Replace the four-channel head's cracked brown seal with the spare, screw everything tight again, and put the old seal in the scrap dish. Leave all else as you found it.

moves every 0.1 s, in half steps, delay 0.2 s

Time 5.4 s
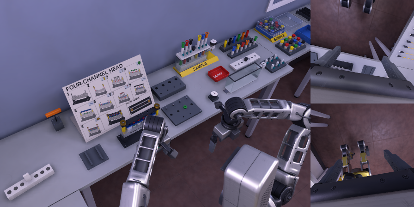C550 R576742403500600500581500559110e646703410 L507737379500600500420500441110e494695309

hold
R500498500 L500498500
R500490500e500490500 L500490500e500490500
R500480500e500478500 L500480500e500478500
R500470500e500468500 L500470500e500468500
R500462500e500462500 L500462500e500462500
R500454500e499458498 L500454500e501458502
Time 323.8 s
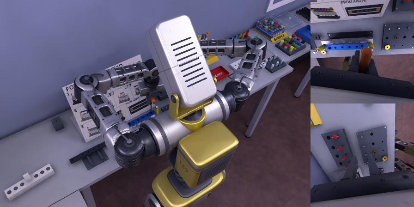C550 R547764510500600500557500418026e616695492 L505758467500600500591500542015e446691426

L498500496500384500500e498492499
L499500494500384500500
L501500496500382500500
L502502497500382500500e502494501
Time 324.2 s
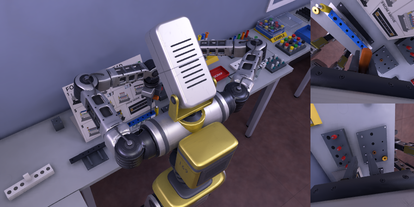C550 R547764510500600500557500418026e616695492 L504757466500600500525500597015e445690426

L504500498500384500500
L504498498500384500500e504486501
L504500498500384500500
L504498498500384500500
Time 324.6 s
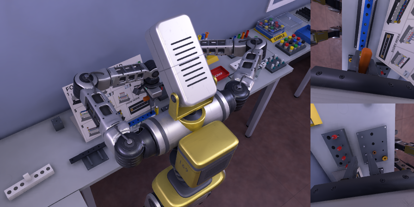C550 R547764510500600500557500418026e615695492 L505757465500600500432500574015e446688426

L506500499500384500500
L504500501500384500500e506486502
L503500502500384500500
L503500502500384500500
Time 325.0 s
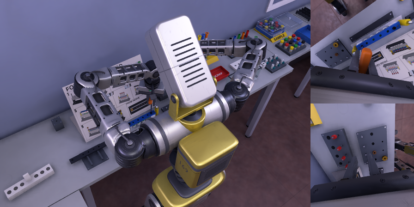C550 R547764510500600500557500418026e615695492 L505757464500600500400500505015e446687426

L502500504500382500500
L501498506500382500500e508486503
L502500504500392500500
L502508501500434500500
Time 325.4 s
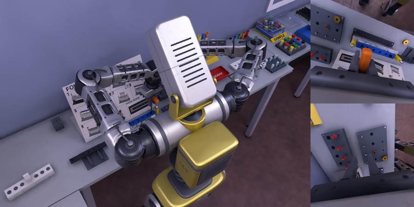C550 R547764510500600500557500418026e616695492 L506757465500600500433500426015e448685427

L500512500500476500500
L500508500
hold
hold
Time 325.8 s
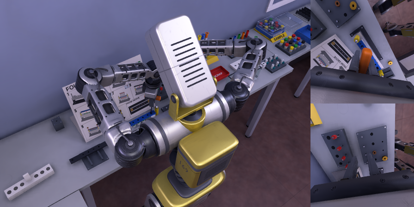C550 R547764510500600500557500418026e615695492 L506759466500600499479499402015e449684427

L500502500502550501500
L499502497503598499500e495504497
L498502496501616498500
L497502498500618500500
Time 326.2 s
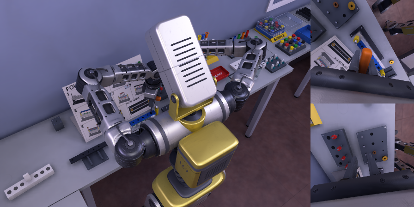C550 R547764510500600500557500418026e615695492 L506759465499600500465499406015e449685427

L497502498500618500500
L496502499500618500500e494510498
L496502499500616500500
L494502501500616500500
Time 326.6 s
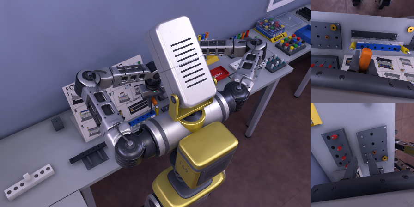C550 R547764510500600500557500418026e616695492 L506759465500600500405500467015e447687426

L496502502500616500500e497504498
L496502502500616500500
L496502502500618500500
L498502503500618500500e500504500
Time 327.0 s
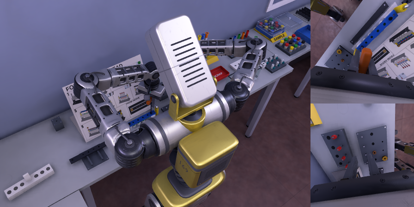C550 R547764510500600500557500418026e615695492 L505759465500600500421500562015e446689426

L497502505500616500500
L498502503500616500500
L499502504502616501500
L499502504502616501500e502500501
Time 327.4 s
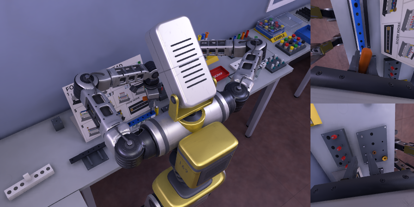C550 R547764510500600500557500418026e616695492 L504759465500600499498501600015e445691426

L501502506500616500500
L501502506500616500500
L502502504500616500500e502502501
L502502504500616500500
